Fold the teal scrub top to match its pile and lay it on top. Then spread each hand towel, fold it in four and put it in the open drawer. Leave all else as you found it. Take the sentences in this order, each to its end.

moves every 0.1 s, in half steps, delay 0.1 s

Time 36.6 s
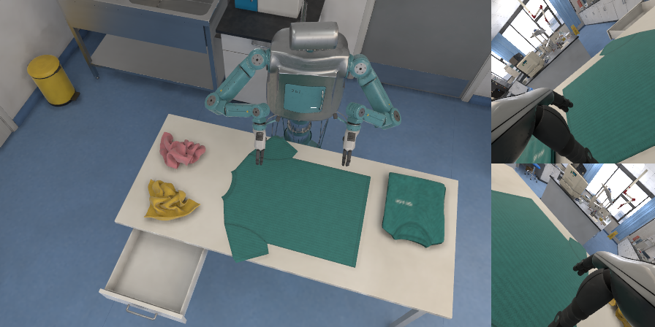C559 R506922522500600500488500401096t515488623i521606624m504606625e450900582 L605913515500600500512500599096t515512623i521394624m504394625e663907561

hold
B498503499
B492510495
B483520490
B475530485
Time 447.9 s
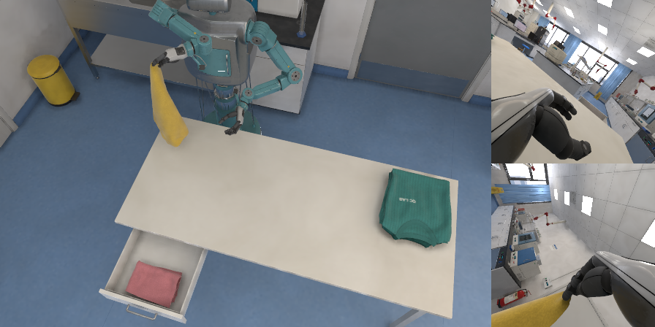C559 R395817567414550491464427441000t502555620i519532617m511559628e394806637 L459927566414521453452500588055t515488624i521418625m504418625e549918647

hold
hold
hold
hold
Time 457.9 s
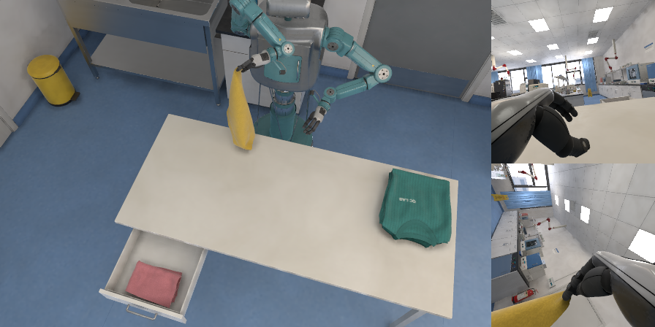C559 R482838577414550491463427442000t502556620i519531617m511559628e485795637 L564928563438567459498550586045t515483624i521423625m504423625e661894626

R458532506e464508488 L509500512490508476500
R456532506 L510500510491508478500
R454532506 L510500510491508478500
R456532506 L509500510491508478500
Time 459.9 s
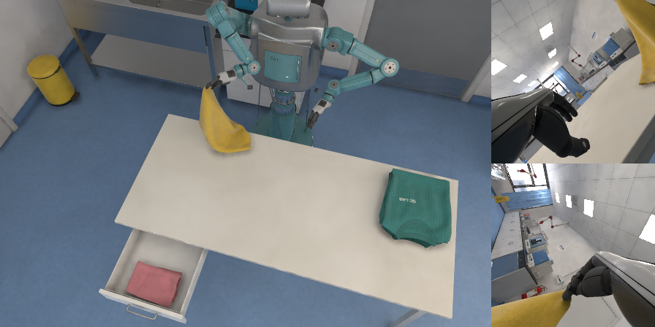C559 R446866579417554487461427444000t502556619i519531617m511559628e459804631 L572929570470582451543557570045t515483624i521423625m504423625e666881624

hold
hold
hold
hold
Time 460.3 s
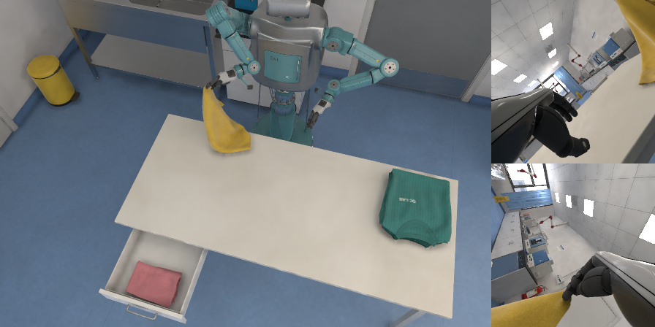C559 R446866579417554487461427444000t502556619i519531617m511559628e459804631 L572929570470582451543557570045t515483624i521423625m504423625e666882624

hold
hold
hold
hold
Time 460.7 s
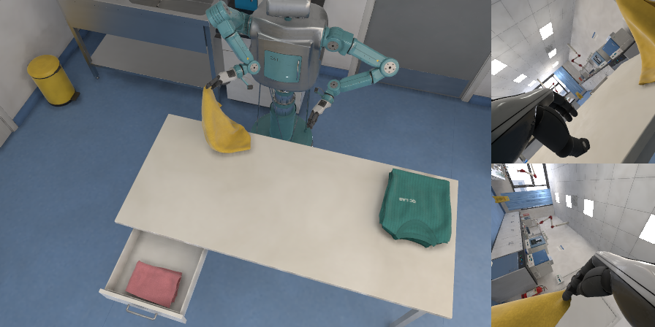C559 R446866579417554487461427444000t502556619i519531617m511559628e459804631 L572929570470582451543557570045t515483624i521423625m504423625e666882624

hold
hold
hold
hold
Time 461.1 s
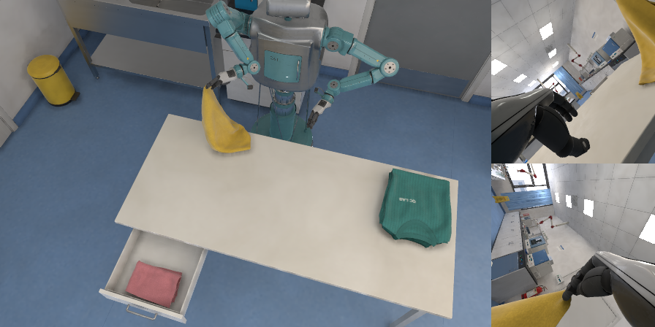C559 R446866579417554487461427444000t502556619i519531617m511559628e459804631 L572929570470582451543557570045t515483624i521423625m504423625e666882624

hold
hold
hold
hold
hold
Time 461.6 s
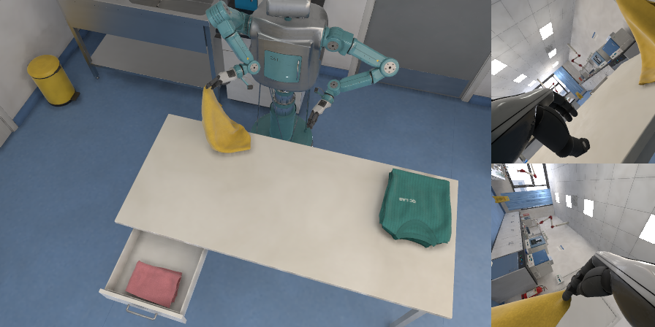C559 R446866579417554487461427444000t502556619i519531617m511559628e459804631 L572929570470582451543557570045t515483624i521423625m504423625e666882624

hold
hold
hold
hold
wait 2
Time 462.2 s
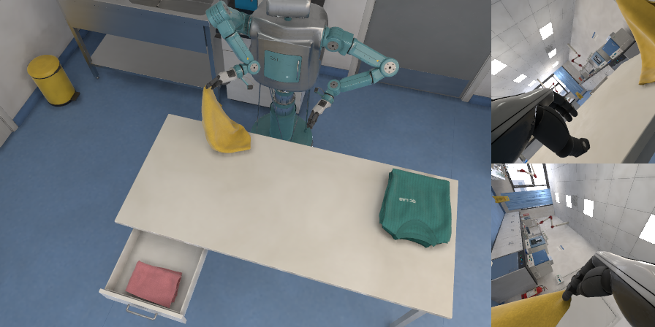C559 R446866579417554487461427444000t502556619i519531617m511559628e459804631 L572929570470582451543557570045t515483624i521423625m504423625e666882624

hold
R490494492495498497500
R480490484490498494500
R475490481490498492500
R477492479490496492500
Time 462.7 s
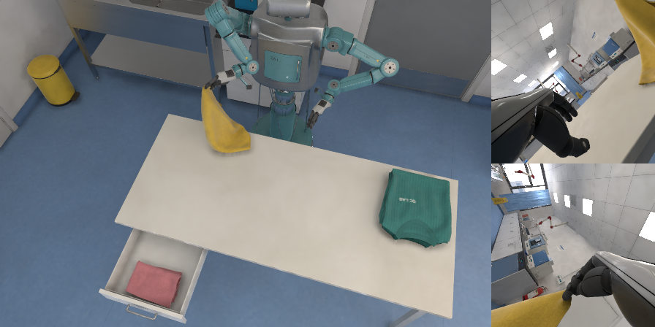C559 R444865577419556484459426446000t502556619i519531617m511559628e456804633 L572929570470582451543557570045t515483624i521423625m504423625e666882624

R479492480490496492500
R479492480488496493500
R477492479488496493500
R477494479490496492500
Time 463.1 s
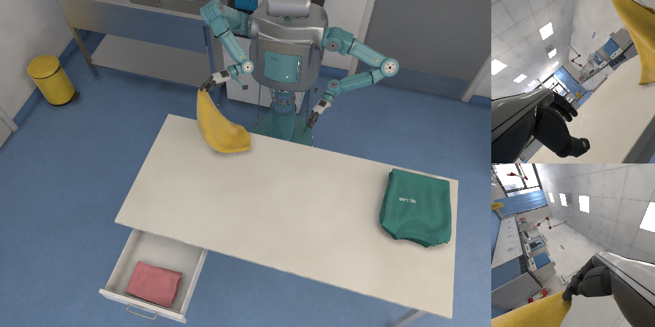C559 R440864573422559479457425450000t502556619i519531617m511559628e452804634 L572929570470582451543557570045t515483624i521423625m504423625e666882624

R477496481490496492500
R477498481490496492500
R479498480490496492500e463520507
R479500478490498490500e452530507
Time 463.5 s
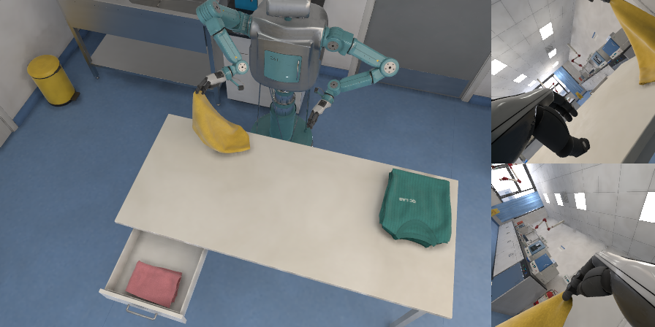C559 R434863568427562472453424455000t502556619i519531617m511559628e445806637 L572929570470582451543557570045t515483624i521423625m504423625e666881624

R477500479491498490500e450534507
R477500479491496490500e453534509 L500500500
R477500481491496490500e457534510
R477504481491498490500e461536507
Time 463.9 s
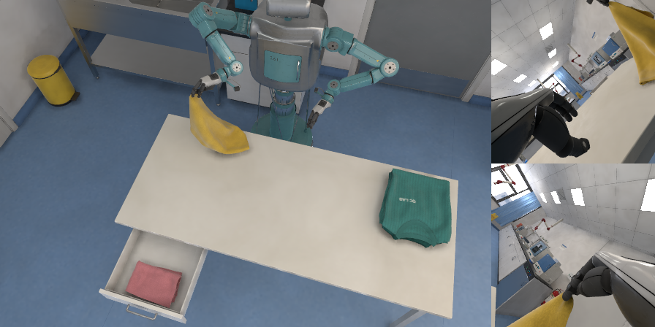C559 R430863563432565467448425459000t502556619i519531617m511559628e438812638 L572929570470582451543557570045t515483624i521423625m504423625e666881624

R479504478491498490500e463538507
R479504478491496490500e463538509
R477506479491496490500e467538508
R477506479491498488500e471536507
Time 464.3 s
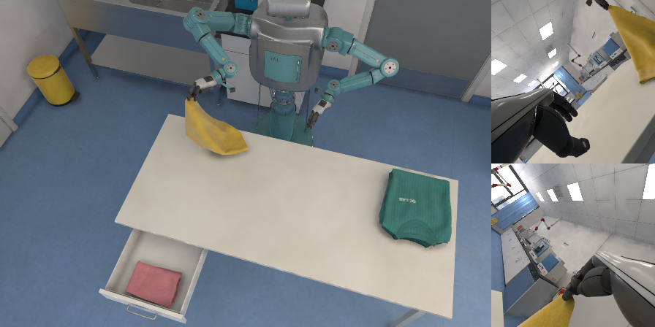C559 R425864558438568461443427462000t502557619i519531617m511559628e428821640 L572929570470582451543557570045t515483624i521423625m504423625e666882624

R479508478491498488500e472540504
R481508480491498490500e475538506
R487506487e484524504
R495502495498498499500
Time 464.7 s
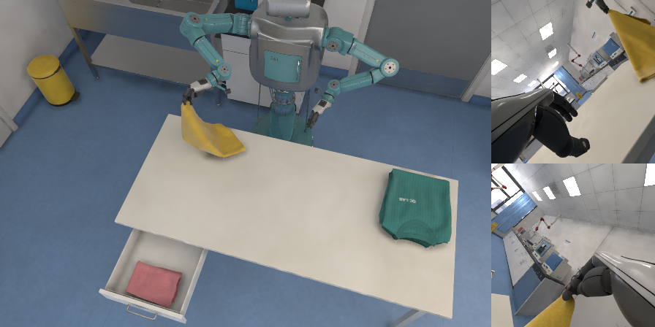C559 R422866554444571457438430466000t501557619i519531617m511559628e424827641 L572929570470582451543557570045t515483624i521423625m504423625e666882624

R500498500
hold
hold
hold
